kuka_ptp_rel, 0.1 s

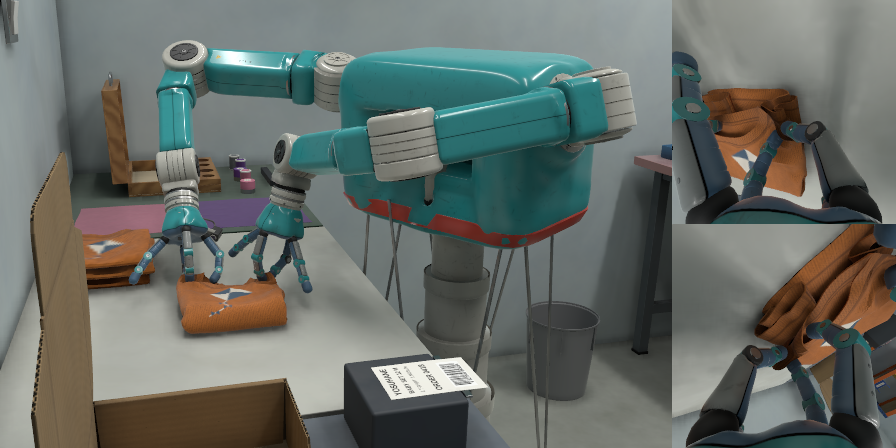R joints 77 75 -100 115 90 -18 -12, 457 -220 39, 31 57 -76, 35 68 65, 1, tips 0 -4 121, 40 0 123, 0 10 123, -90 0 113. L joints 93 -3 -86 85 -113 80 -66, 347 -147 35, 30 -6 -95, -95 -9 -29, 1, tips 0 5 122, 96 0 108, 0 -9 123, -94 0 111. Torso joints 385. Base. Camera 1097 796 484, -67 -69 -28, -72 70 0

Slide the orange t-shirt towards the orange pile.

R: PTP_REL {A1 0.78, A2 -0.29, A3 -0.08, A4 -0.29, A5 1.01, A6 -1.84, A7 -0.07}
R: GRIP(0.0)
L: PTP_REL {A1 0.06, A2 -0.19, A3 0.15, A4 -0.32, A5 0.11, A6 0.22, A7 0.30}
L: GRIP(0.0)
